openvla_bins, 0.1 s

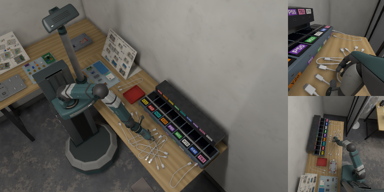R 60 303 1819, 45 17 88, 52 75 -42, 14, tips 17 26 107, 17 67 108, 7 43 74. Base. Camera 1703, -3 -57 -82

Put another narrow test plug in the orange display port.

131 126 131 134 135 129 38 128 128 128 128 128 128 128 128 128 128 128 128
